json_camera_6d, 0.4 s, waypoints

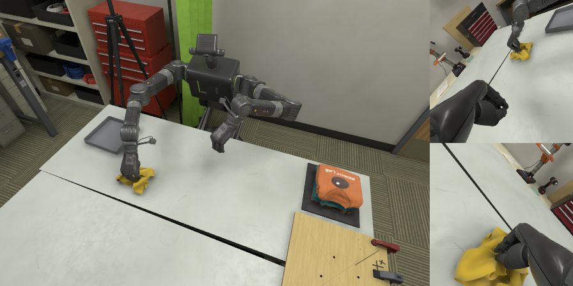R -369 162 1183, -2 63 78, -2 78 -63, 0, tips 13 38 125, 22 47 124, 2 48 126, -13 47 121, -28 49 109. L 16 16 1129, -1 66 75, 79 -46 41, 0, tips 14 -44 123, 23 -52 126, 4 -50 125, -13 -51 121, -27 -53 110. Base. Camera 1026, 2 -68 -73
{"right": {"position": [-0.369, 0.162, 1.183], "rotation": [1.000, 0.028, 0.006, -0.018, 0.777, -0.630], "gripper": 0.000, "thumb": [0.013, 0.038, 0.125], "index": [0.022, 0.047, 0.124], "middle": [0.002, 0.048, 0.126], "ring": [-0.013, 0.047, 0.121], "little": [-0.028, 0.049, 0.109]}, "left": {"position": [0.016, 0.016, 1.129], "rotation": [-0.615, -0.599, 0.513, 0.789, -0.459, 0.408], "gripper": 0.000, "thumb": [0.014, -0.044, 0.123], "index": [0.023, -0.052, 0.126], "middle": [0.004, -0.050, 0.125], "ring": [-0.013, -0.051, 0.121], "little": [-0.027, -0.053, 0.110]}, "base": [0.000, 0.000, 0.000]}

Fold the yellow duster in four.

{"right": {"position": [-0.369, 0.163, 1.182], "rotation": [1.000, 0.027, 0.005, -0.018, 0.776, -0.630], "gripper": 0.000, "thumb": [0.019, 0.072, 0.109], "index": [0.018, 0.030, 0.116], "middle": [0.005, 0.039, 0.121], "ring": [-0.013, 0.047, 0.121], "little": [-0.028, 0.049, 0.109]}, "left": {"position": [0.016, 0.016, 1.129], "rotation": [-0.615, -0.599, 0.513, 0.789, -0.459, 0.408], "gripper": 0.000, "thumb": [0.014, -0.047, 0.122], "index": [0.021, -0.049, 0.125], "middle": [0.004, -0.049, 0.125], "ring": [-0.013, -0.051, 0.121], "little": [-0.027, -0.053, 0.110]}, "base": [0.000, 0.000, 0.000]}
